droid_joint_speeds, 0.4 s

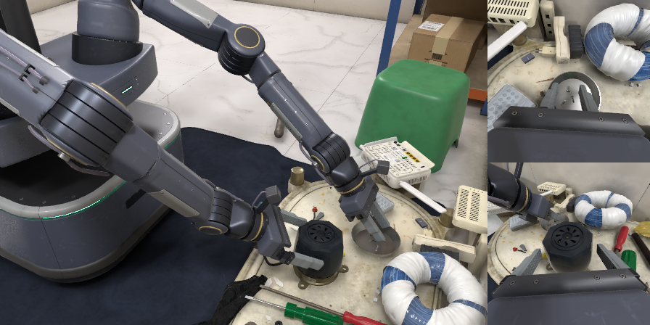R joints 10 102 16 66 149 31 -31, 619 42 143, 70 51 -50, 59 -81 0, 110. L joints 21 112 45 23 73 -19 36, 744 203 96, 65 0 -76, -1 -100 0, 41. Torso joints 38. Camera 784 -571 790, -37 72 -58, 89 46 0

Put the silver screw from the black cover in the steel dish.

[0.11, -0.46, -0.14, 0.77, 0.19, 0.22, -0.14, 0.00, 0.19, -0.62, -0.16, 1.02, -0.52, -0.34, 0.85, 0.46, 0.000]
